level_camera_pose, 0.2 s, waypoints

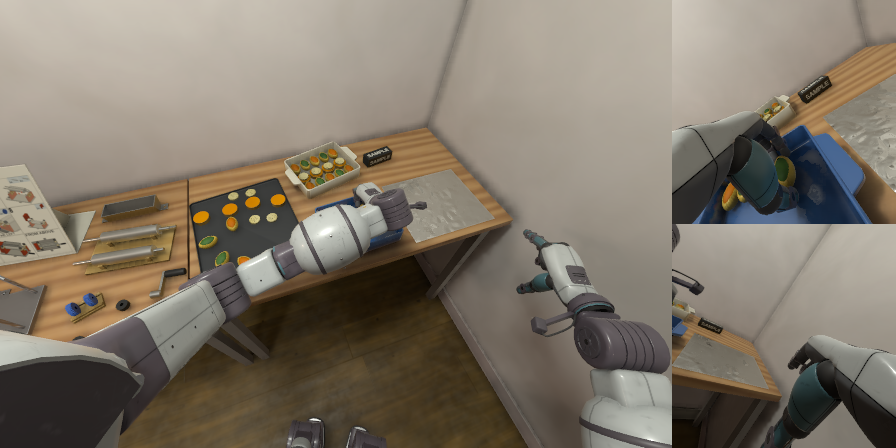R 480 583 316, 9 83 55, 14 -56 82, 86, tips 21 -14 152, 22 130 153, 9 54 93. L 100 681 560, -7 98 18, 36 20 -91, 50, tips 21 -22 153, 34 -92 155, 9 -94 154. Base. Head 9 53. Camera 1518, 0 80 60, 100 0 0
R620646329509583555514444582086t500500500i500500500m500500500 L525670390493598518536520409050t500500500i500500500m500500500 B500500500 E500500

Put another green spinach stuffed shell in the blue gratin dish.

L525670390493598519536520409052t500501500i500499500m500498500
